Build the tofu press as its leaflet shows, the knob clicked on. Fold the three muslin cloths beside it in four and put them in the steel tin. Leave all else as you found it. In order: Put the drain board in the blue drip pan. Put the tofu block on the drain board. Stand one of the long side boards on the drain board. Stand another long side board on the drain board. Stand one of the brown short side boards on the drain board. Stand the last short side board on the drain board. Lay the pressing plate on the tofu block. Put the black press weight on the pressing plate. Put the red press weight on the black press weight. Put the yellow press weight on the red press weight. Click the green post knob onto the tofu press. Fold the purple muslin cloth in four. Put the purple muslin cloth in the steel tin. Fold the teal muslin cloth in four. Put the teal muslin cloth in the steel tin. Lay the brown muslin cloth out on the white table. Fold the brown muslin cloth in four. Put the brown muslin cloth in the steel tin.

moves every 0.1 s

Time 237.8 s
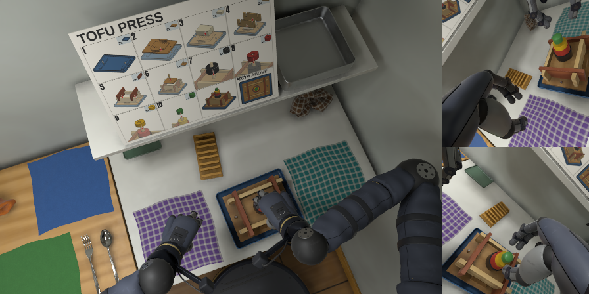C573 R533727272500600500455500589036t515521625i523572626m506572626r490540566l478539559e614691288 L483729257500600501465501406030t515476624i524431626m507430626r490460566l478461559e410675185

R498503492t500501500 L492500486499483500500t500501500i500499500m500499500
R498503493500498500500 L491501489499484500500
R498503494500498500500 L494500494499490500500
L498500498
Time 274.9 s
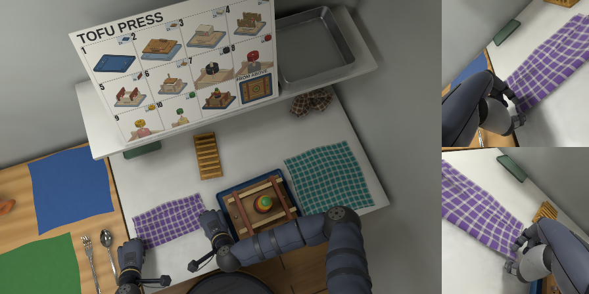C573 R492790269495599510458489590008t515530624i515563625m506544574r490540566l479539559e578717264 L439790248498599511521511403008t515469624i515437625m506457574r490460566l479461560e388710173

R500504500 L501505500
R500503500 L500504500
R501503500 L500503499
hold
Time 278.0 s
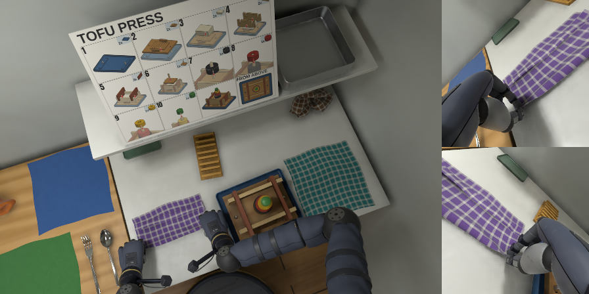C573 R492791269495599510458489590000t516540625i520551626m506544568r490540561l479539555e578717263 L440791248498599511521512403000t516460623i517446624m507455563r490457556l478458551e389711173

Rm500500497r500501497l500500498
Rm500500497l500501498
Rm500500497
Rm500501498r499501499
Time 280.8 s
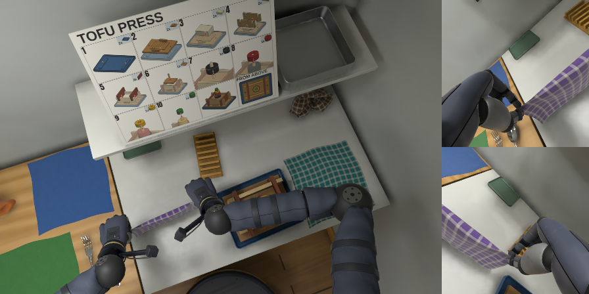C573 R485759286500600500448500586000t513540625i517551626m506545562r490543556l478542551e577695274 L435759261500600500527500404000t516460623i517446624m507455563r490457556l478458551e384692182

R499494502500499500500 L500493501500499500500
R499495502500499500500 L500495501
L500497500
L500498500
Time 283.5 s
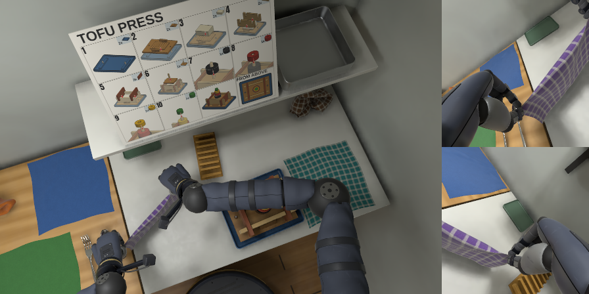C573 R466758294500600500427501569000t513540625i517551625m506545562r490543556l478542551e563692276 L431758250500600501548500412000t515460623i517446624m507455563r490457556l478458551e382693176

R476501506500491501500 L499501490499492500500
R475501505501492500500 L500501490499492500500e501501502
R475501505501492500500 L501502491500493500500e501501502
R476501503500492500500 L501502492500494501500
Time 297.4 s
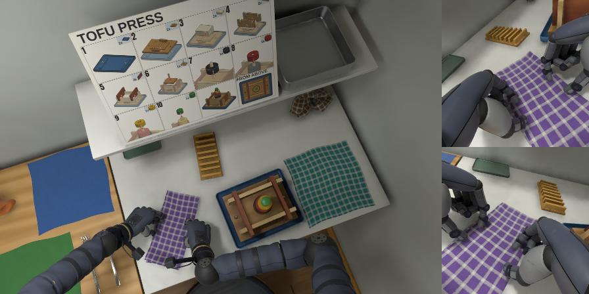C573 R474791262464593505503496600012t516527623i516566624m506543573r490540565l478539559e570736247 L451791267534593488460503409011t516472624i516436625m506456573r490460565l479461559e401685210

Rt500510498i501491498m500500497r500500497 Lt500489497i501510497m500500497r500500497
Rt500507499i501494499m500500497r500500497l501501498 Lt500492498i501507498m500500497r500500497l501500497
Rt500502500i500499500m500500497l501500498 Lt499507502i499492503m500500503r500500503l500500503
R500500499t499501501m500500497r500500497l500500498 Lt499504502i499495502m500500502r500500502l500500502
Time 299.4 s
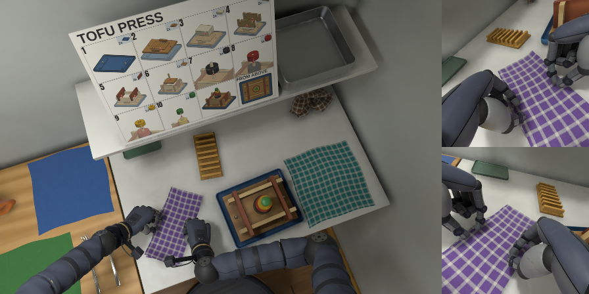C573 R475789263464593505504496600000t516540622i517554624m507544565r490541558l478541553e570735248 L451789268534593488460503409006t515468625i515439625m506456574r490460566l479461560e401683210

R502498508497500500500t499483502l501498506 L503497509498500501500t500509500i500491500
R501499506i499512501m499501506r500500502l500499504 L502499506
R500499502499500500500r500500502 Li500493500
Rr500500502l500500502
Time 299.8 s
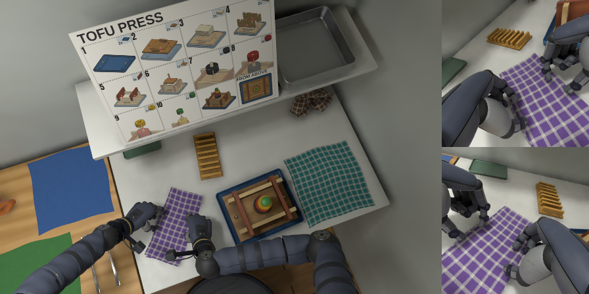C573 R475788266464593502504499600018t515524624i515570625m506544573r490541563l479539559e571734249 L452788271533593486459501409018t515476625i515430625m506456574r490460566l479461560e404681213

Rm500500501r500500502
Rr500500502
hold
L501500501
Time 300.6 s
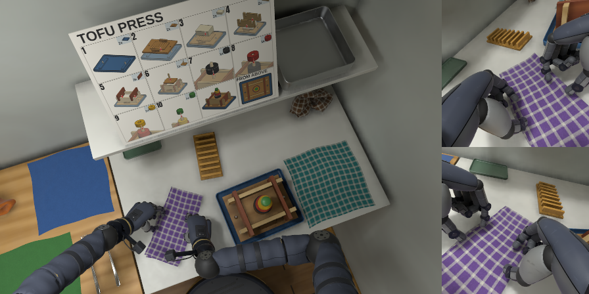C573 R475788265464593502504499600019t515523624i515571625m506544574r490540566l479539560e571734249 L452788271533593487459501409019t515477625i515430625m506456574r490460566l479461560e404681213

R501504499500501500500 L502504500
R500506499 L502505500500501500500
R500505499501501500500 L501505500500501500500
R500505499501502500500 L501505500500502500500e502507501
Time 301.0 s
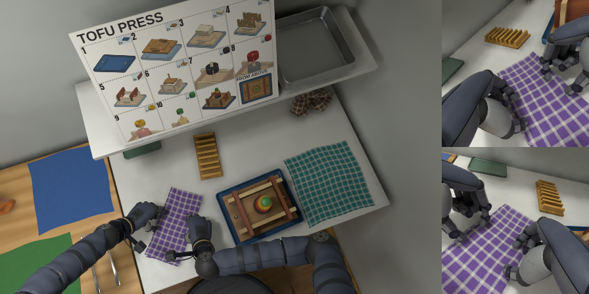C573 R475790265464593503505498600019t515523624i515571625m506544574r490540566l479539560e571735248 L453790271533593486458501409019t515477625i515430625m506456574r490460566l479461560e405683214

R500505498 L502505500e502507501
R500504499500501500500 L501504501500501500500e502505501
R500504499 L501503500e500504499
Le500505500
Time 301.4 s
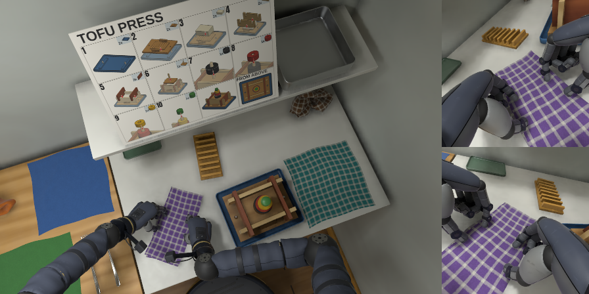C573 R475791265464593504507498600018t515524624i515571625m506544574r490540566l479539560e570736248 L453791271532593485456501410019t515477625i515430625m506456574r490460566l479461560e406684214

hold
L500503500t499499500
hold
Rt500501500i500497500 Lt499497500i500502500
Rt501506499i501493499m500500499l500500499 Lt499494499i500504499m500500499
Rt502515497i502485497m500500497r500500497l501500497 Lt500488498i501510498m500500497r500500498l500500498
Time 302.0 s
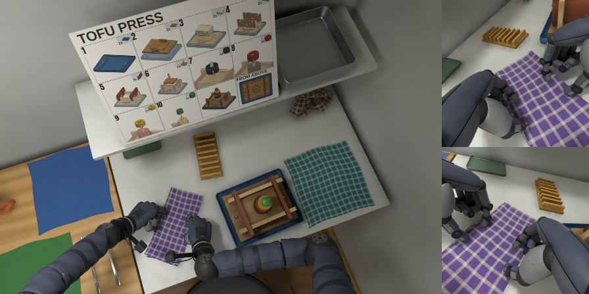C573 R475791264464593504507499600015t515525624i515568625m506544574r490540566l479539560e570736248 L453791271532593485456501410017t516476624i515431625m506456574r490460566l479461560e406684214

Rt502521494i503481494 Lt501483496i502515496r500500497l501500497
Rt501516496i502487496m500500497r500500497 Lt500490498i501509498m500500497
Rt498488503i498511503m500500502r500500502l500500502 Lt499497500i500503500m500500497r500500497l501499497
Rr500500502l500500502 Lt499503501i499497501m500500497r500500497
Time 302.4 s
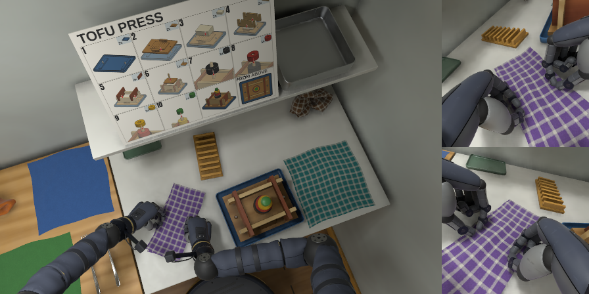C573 R475792265464593504507499600000t517541621i517555622m506544571r490540563l479539557e570736247 L453792271532593485456501410000t517462622i517443623m507456570r491460563l479461556e406685214

Rt498486504i497510503 Li499497501m500500497l500500498
Rt498490503i498505502m500500502r500500501l500500501 Lt499503501i499497501m500500497r499499498l500500498
Rt498491502i499503501m500500501r500500501 L500501500t499504501i499497501m500500499l500499499
Lm500500501r499499500l500499501
Rt498491502i499503501 Lt499505501i500497501m500500502r500500502l500500502
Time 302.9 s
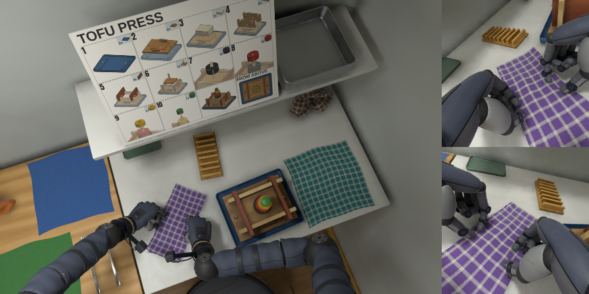C573 R475791265464593504507498600009t516530624i515565625m506544574r490540566l479539560e570736248 L453792271533593485456501410001t516464622i516440624m507456568r490459561l479460555e405685214

Rt498491502 Lt499505502m500500503r500500503l500501502
Rt498491502 Ll500501502
Li499497501m500500503r500500502
R501501499t498491501 L500499500l501500502
R501496499t498492501i500501500e500497503 L500494499
R501493501t498490500i500504499e500496504 L500492501t499504501r500500501
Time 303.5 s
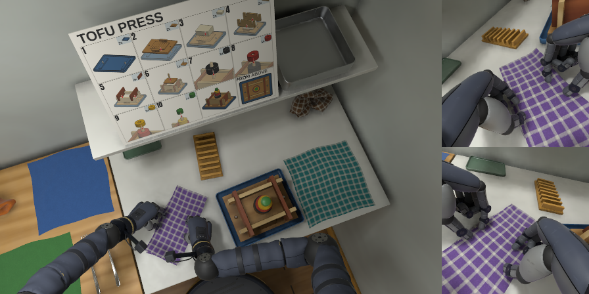C573 R475791265464593504507499600017t515523625i515567626m506544574r490540566l479539560e570735248 L453791271533593485456501410007t516468624i515437625m507456572r490459564l479461558e405684214

R501492503t499501499i500499499e501496504 L501492505m499500502r500500502l500500501
R501495504497502501500t501500499i500504499 L503495507497502501500t500508500i500493500l500500501e511492510
R501498505493505501500t501502499i500503500 L504497509494505503500t500508500i500492500l500500501e518495516
R501499505492505501500 L503499508494505503500m500500501e515498512
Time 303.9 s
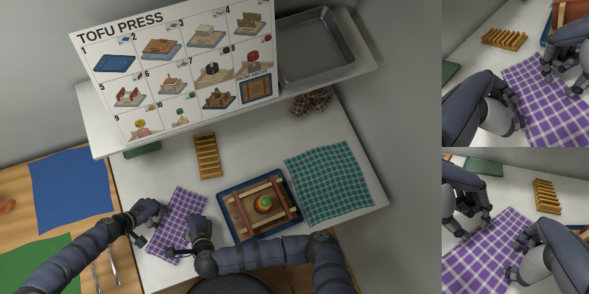C573 R476788266464593501510503599020t515522625i515570625m506544574r490540566l479539560e570734249 L454788273530593480453497412016t515475624i515432625m506456574r490459565l479461559e409681218

hold
Rt500501500
R500500499
hold
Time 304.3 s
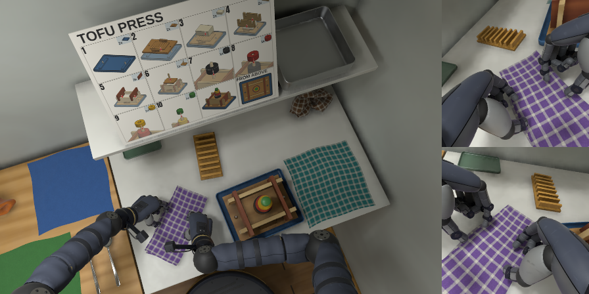C573 R476788267463593498512507599020t515522624i515571625m506544574r490540566l479539560e571734250 L454788274529593477452493413020t515477624i515429625m506456574r490459565l479461559e411681219

hold
R501502499500501500500 L501502500500501501500
R501504498 L502504499
R500505498500502500500 L502505499500502500500e500508499
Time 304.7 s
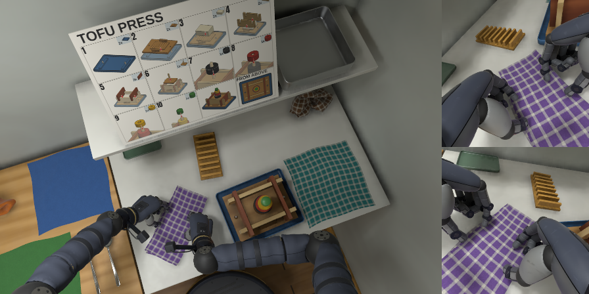C573 R476789266463593498513507599020t515523624i515571625m506544574r490540566l479539560e571734249 L455789274528593477451493413020t515477624i515429625m506456574r490459565l479461559e411681219

R500505498500502500500 L502504499e499509499
R500505497500502500500 L501505499500502500500e500507499
R501505497500502500500 L502505499500502500500e500508499
R501504498 L502504499500502500500e500507499
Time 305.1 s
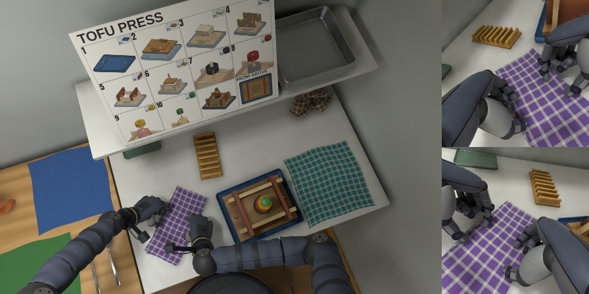C573 R476791266463593499516507598020t515523624i515571625m506544574r490540566l479539560e570736248 L455791274527593476448493415020t515477624i516429625m506456574r490459565l479461559e411684219

R502505499500501499500 L501504498e500505499
R501505499 L501504498i499499501e500503499
hold
hold
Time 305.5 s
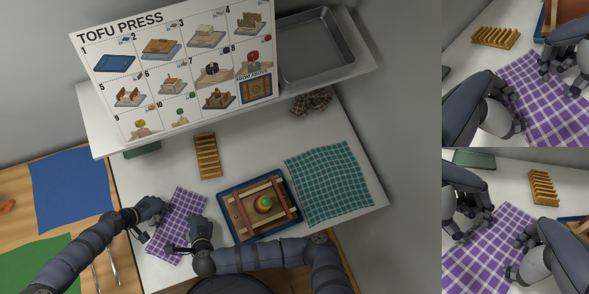C573 R476791265463593501517506598020t515523624i516571625m506544574r490540566l479539560e569736247 L456791274527593477448494415019t515478624i515430625m506456574r490459565l479461559e411685218

Li499498501
R501504499i499501500 L500504499
R501500499 L500500498i499497501
R501496499499501500500t500495500i499505500 L500496498499500500500t500503500i499493500
R500494500503504500500t500494500i499508500 L500495499502497498500t500506500i500490500
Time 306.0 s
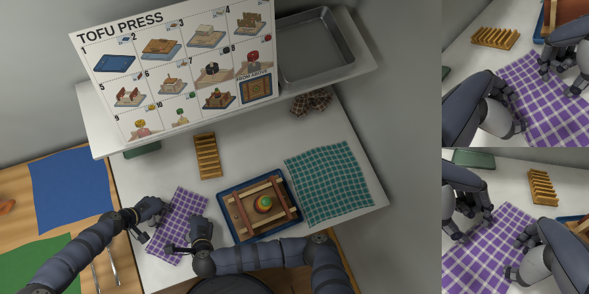C573 R476790265464593500518506598021t515522624i515572625m506544574r490540566l479539560e570736247 L456790273527593476448494415021t515478624i515427626m506456574r490459565l479461559e410684218

R500494499506507499500t500496500i500504500 L499495499505493497500t500502500i500497499
R499497498504505499500t500492500i500507500 L499497498504495498500t500508500i501494500
R499499499502502499500 L499498499502498499500t500507500
hold
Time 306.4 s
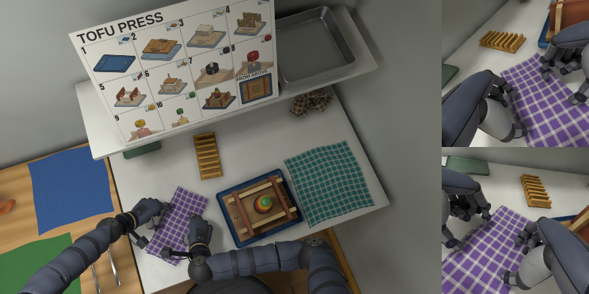C573 R476789265465593508524500597035t515513624i515582625m506544574r490540566l479539560e567737246 L455789273531593483453500412034t515487625i515419626m506456574r490459565l479461559e405685214

hold
L501500500
hold
R500500499 L500501499
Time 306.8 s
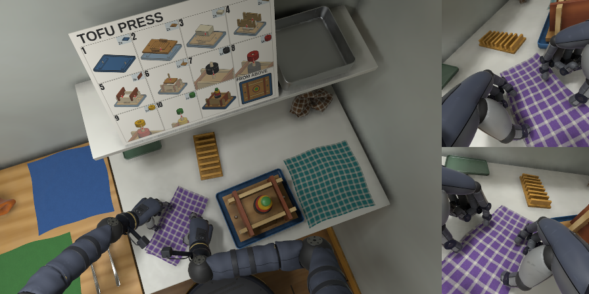C573 R476789265465593508524500597036t515512624i515582625m506544574r490540566l479539560e567737246 L456789273531593483453500412036t515488625i515418626m506456574r490459565l479461559e405685214

R500502500 L500502500
R500504500 L500504501
R500506500 L500505500
R500506500 L500506499
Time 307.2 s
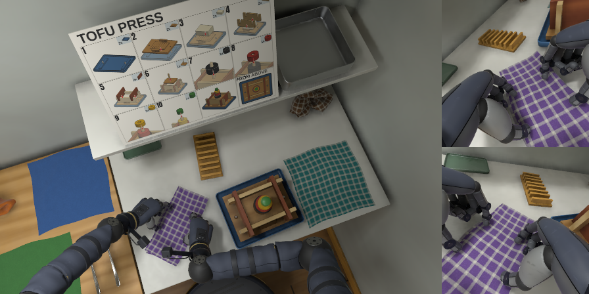C573 R476791265465593508524500597036t515512624i515582625m506544574r490540566l479539560e567738245 L456791273531593483453500412036t515488625i515418626m506456574r490459565l479461559e406687214

R500505499 L500505500
R500504499 L500504500
R500505500 L500505500
R500505500t500499500 Li499499499
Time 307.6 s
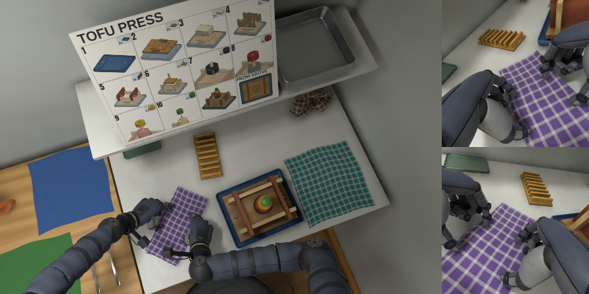C573 R476791265465593509524500597036t515512624i515583625m506544574r490540566l479539560e567738245 L456791273532593483453500412036t516489624i516419626m506456574r490459565l479461559e406688214

hold
hold
Rt500504500i500497500 Lt499496500i500503500
Rt501511499i501489499m500500498r500500498l500500498 Lt500489499i501510500m500500498r500500499l500500499
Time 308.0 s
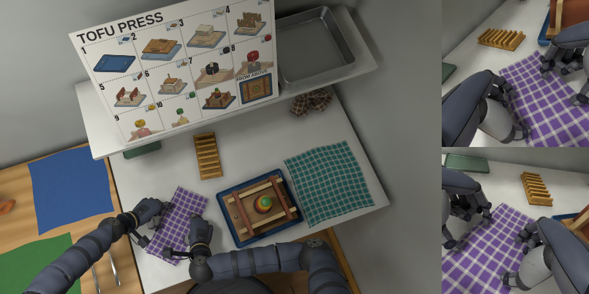C573 R476791265465593509524500597036t515512624i515583625m506544574r490540566l479539560e567738245 L456791273531593483453500412036t516489624i515419625m506456574r490459565l479461559e406688214

Rt501519498i502482498m500500497r500500497 Lt500482498i501517498m500500497r500500497l500500497
Rt501522497i502480497m500500497l501500497 Lt500481498i501518498m500500497l501500497
Rt500514498i501488498m500500497r500500497l501501497 Lt499488499i500510499m500500497r500500497
Rt499506500i500496500m500500497r500500497 Lt498495500m500500497r500500497l501499498
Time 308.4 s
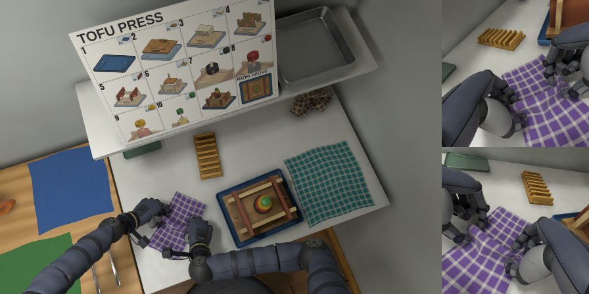C573 R476792265465593508524500597007t517531622i517563623m506544571r490540563l479539556e567738245 L456792273532593483453500412010t518471623i516436623m506456571r490459562l479461556e406688214

Rt498500501i499501501l500500498 Lt498500500i500500501r500500498l500500498
Rt498496501i499504501m500499500r499500500l501500500 Lt498503501i499496501m500501500r500500499l500500499
Rt498489502i499510502m500500502r500500502l500500502 Lt498509501i499491501m500500502r500500502l500500502
Rt498485502i499513502r500500504l500499503 Lt498512501i499487501l500500502
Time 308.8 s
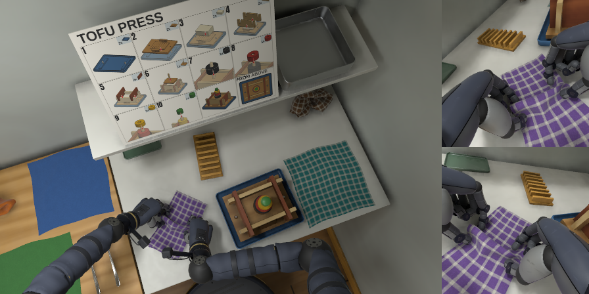C573 R476792265465593509524500597011t517529623i516567624m506543570r490540562l479540556e567738245 L456792273532593483453500412013t517473623i516433624m506457570r490459562l479460556e406688214

Rt498485502i499513502m500500502r500500504 Lt498513501i499488501m500500502
Rt498486501i499511501m500500504r500500502l500500502 L499504499t498511501i499490501m500500502r500500502l500500502
Rt497489501i498509501m500500503r500500502 Lt498509501i499492501m500500504r500500502
Rt497491500l500500501 Lr500500502
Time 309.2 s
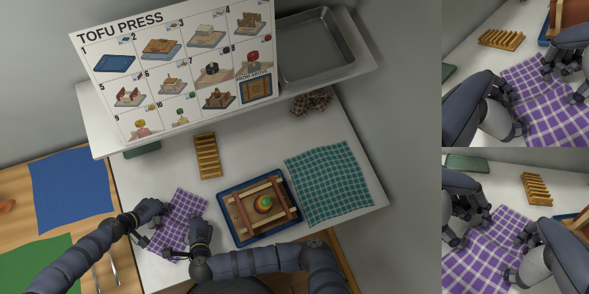C573 R476791265465593509524500597029t516516625i515578626m506544574r490540565l479539559e567738245 L456791273532593483453500412029t516484624i515422625m506457573r490459564l478460558e406688214

Rt498499500i499503500l500500501 Lt498501500i499497500r500500502l500501502
Rt499508499i500495499 Lt499492500i500506500m500500499r500500501l501501501
Rt500516498i501488498m500500497r500500497l500501498 Lt500484498i501514498m500500497r500500498l501500499
Rt501524496i502480497l501500497 Lt500475495i502523496r500500497l501500497
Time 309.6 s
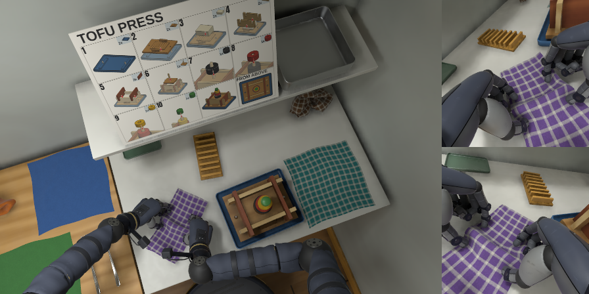C573 R476791265465593509524500597024t516519624i515574625m506544574r490540566l478539559e567738245 L456791273532593483453500412022t517479624i515426625m506457573r490459565l479461559e406688214

Rt501528493i503476494m500500497r500500497l501501497 Lt501475493i503523494m500500497
Ri502483496m500500497r500500497l501501498 Lt499486497i501512497m500500497r500500497l501500497
Rt499507499i500495499m500500497r500500497l501501498 Lt499497500i500502500m500500497r500500497
Rt499498502i499503502m500500497r500500497l500500498 Lt499500501i499499501m500500497l500500498
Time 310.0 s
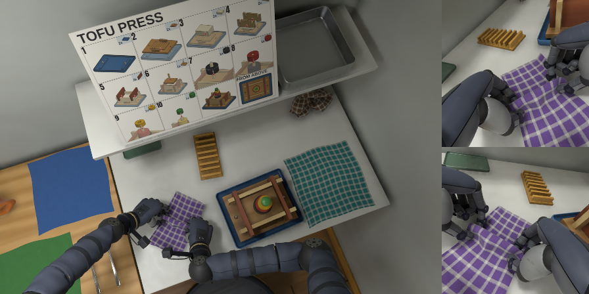C573 R476792265465593508524500597000t517541620i517556622m506544569r490540561l479540555e567738245 L456792273532593483453500412000t517463621i517440623m506457569r490460561l479461555e406688214

Rt499496502i499504502m500500499r500500499 Lt499501501l500500499
Rt499491502i499507502m500500502r500500502l501500501 Lt499506502i499495502m500500502r500500502l500500501
Rt498486503i498511503m500501504r500499503l500500503 Lt499511502i499491502l500500503
Rt498485503i498512503r499501504l500500503 Lt499513502i499490502l500501503
